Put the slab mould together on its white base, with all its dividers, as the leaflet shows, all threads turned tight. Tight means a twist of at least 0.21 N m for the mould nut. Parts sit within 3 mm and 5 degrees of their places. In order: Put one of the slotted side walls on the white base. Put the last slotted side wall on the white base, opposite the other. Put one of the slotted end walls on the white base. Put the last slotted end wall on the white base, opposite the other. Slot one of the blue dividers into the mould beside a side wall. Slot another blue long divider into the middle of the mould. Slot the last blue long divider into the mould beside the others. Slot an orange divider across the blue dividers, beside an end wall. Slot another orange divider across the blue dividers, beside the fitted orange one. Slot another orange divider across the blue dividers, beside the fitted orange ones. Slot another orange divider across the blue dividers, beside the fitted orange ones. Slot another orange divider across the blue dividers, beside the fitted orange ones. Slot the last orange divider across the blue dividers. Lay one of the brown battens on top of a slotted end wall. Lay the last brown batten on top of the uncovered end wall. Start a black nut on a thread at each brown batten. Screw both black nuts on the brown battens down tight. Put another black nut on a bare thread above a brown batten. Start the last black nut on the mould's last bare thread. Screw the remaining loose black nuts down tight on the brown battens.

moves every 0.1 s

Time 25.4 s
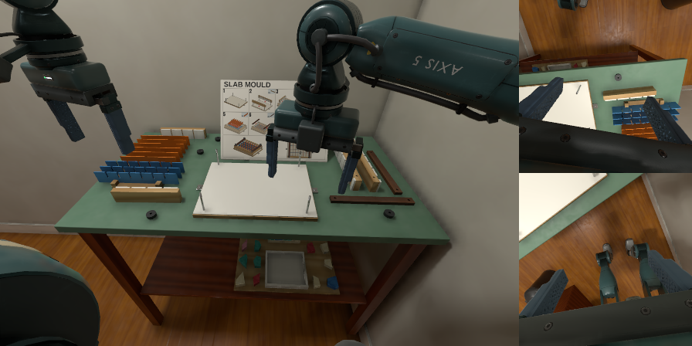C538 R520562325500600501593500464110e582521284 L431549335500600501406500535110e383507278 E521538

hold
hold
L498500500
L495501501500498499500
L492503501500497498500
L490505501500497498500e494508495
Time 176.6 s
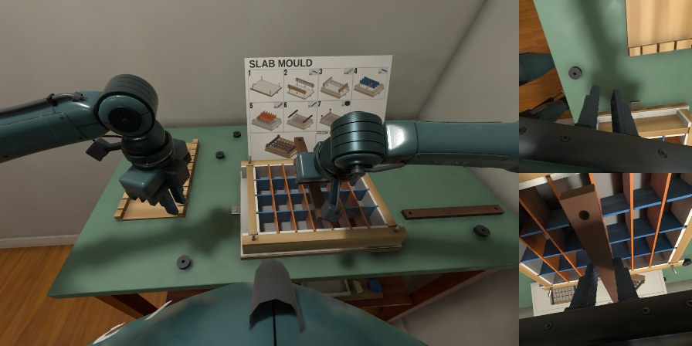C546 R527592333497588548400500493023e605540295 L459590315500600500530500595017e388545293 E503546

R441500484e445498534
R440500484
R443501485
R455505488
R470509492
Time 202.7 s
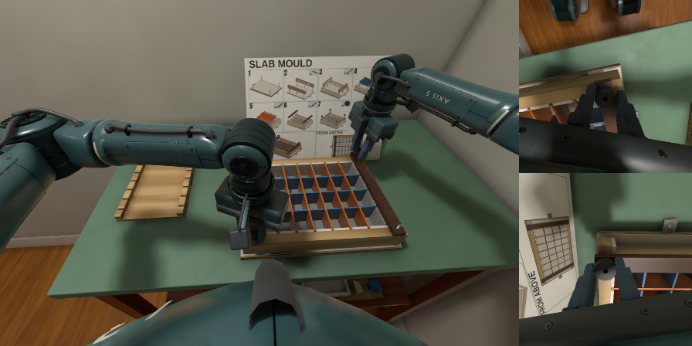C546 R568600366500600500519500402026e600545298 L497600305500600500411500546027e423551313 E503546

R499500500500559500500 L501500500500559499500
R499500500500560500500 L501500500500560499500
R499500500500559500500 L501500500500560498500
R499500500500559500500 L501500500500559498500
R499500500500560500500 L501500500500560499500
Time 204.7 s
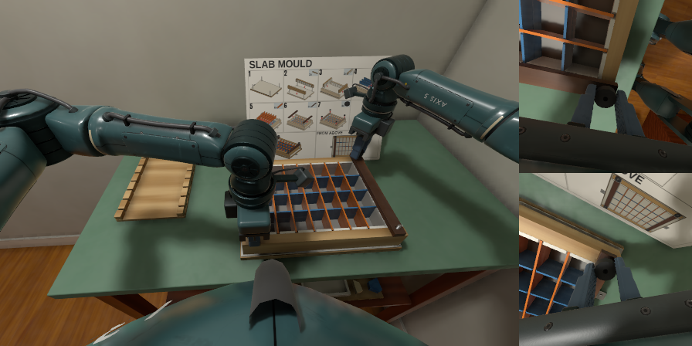C546 R568600366500600500575500566026e600548298 L497600305499600500506500400027e423544314 E503546

L500500500500502500500
hold
R499500500500500500510 L500500500500500500510
R499500500500500500507 L500500500500500500506
hold
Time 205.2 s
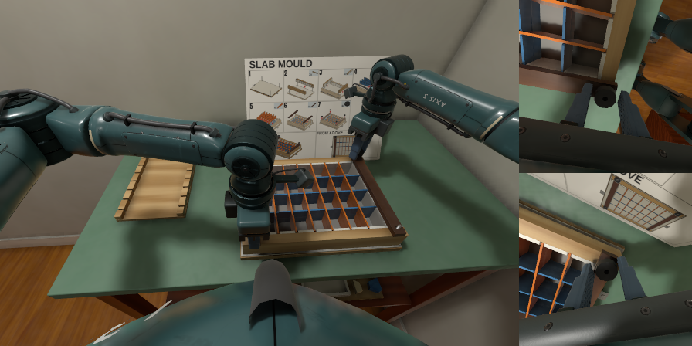C546 R568600366500600500576500565033e600548298 L497600305499600500505500400033e423544314 E503546

hold
R501500500500495500500 L500500500500496500500
R500500500500475500500 L500500500500475500500
R500500500500454500500 L500500500500453500500e499500500
R500500500500443500500 L500500500500443500500
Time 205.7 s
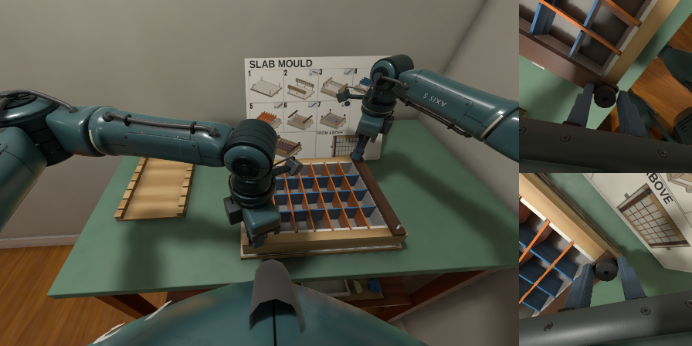C546 R568600366500600500538500592033e600547298 L497600305499600500549500413033e423544314 E503546

R500500500500441500500 L500499500499441500500
R500500500500440500500 L500500500499441500500
R500500500499440500500 L500500500500441501500
R501500500499441500500 L500500500500440501500e500501500
R500500500500441501500 L500500500500440500500
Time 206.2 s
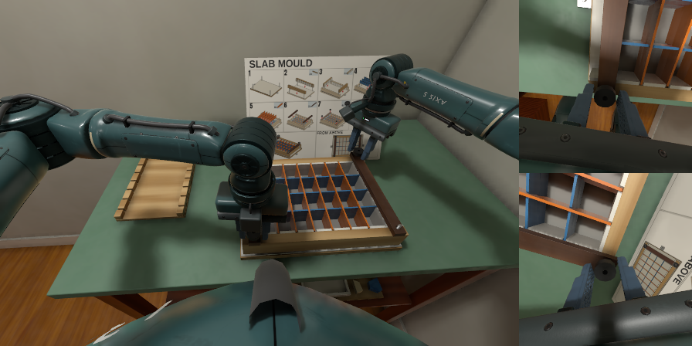C546 R568600366500600499434501575033e599546298 L497600305500600499600500506033e423546313 E503546

R500500500500441501500 L500500500500441500500
R500500500500441500500 L500500500499442501500
R500500500500440500500 L500500500499441501500e500501500
R500500500500440500500 L500500499500440500500
R500500500500441501500 L500500499500440500500
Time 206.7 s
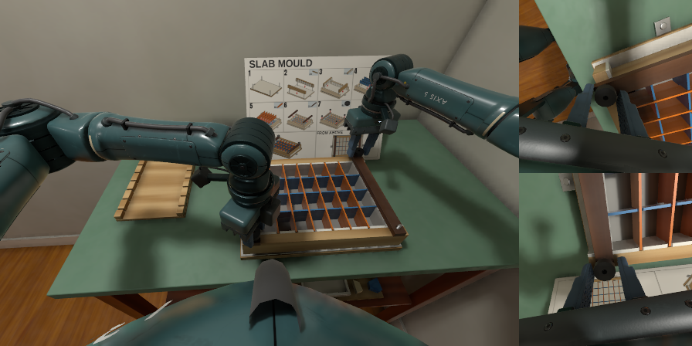C546 R568600366501600500403500474033e600546298 L497600305501600500540500592033e422547313 E503546

R500500500500441501500 L500500500499441501500
R501500500500441500500 L500501501499441501500
R500500500500441500500 L500500501500441500500e500503499
R500500500500440501500 L500500500500440500500
R500500500500441501500 L500500500500441501500
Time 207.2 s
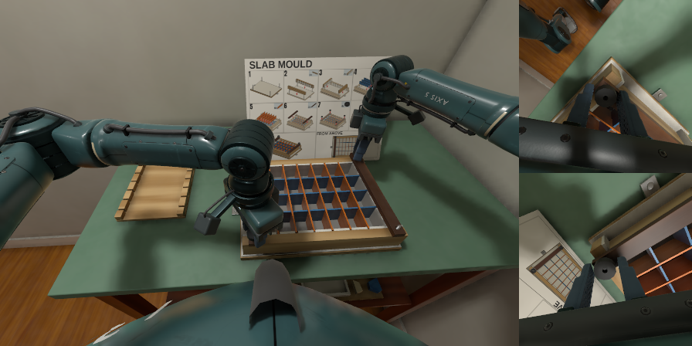C546 R568600366500600500480500402033e600545298 L497600305501600500436500577033e422551313 E503546

R500500500500441500500 L500500500499441501500e501504500
R500500500500441500500 L500500500500441500500
R499500500500441500500 L500500500500441500500
R500500500500441500500 L500500500500441500500e501503500
R500500500500441500500 L500500500500441500500
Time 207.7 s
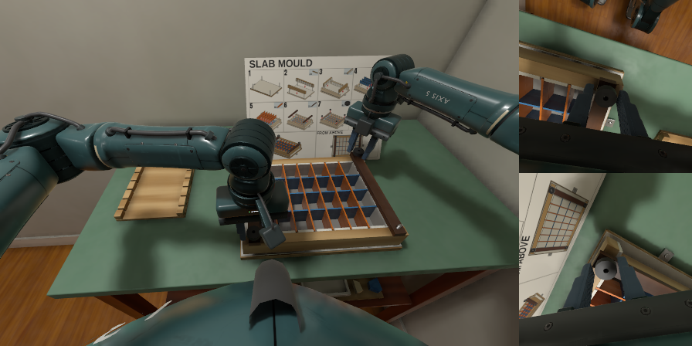C546 R568599366500600500578500438033e600544298 L497599305500600501403500477033e423552313 E503546

R500500500500441500500 L500500500499441500500
R500499500500440500500 L500500500499440500500
R500500500500445500486 L500500500500445501487
R500500500499466500500 L500500499500465501500
R500500500499488500500 L500500500
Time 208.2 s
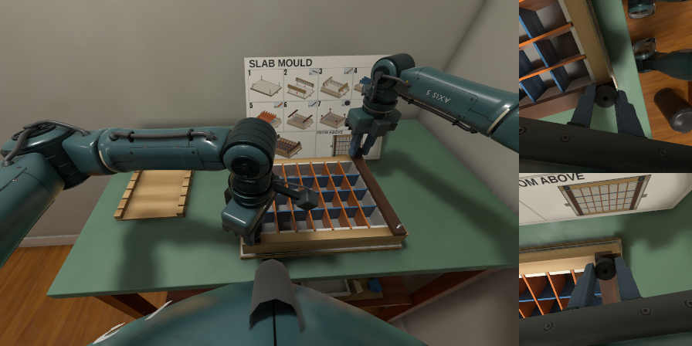C546 R568599366500600500598500519026e600544298 L497599305499600501454500411028e424555312 E503546

R499500500500498500500
R499500500500504500500 L500500500500504500500
R499500500500525500500 L500500500500525499492
R499500500500547500504 L500500500500547499500e498491501
R499500500500558500500 L500500500500558499500
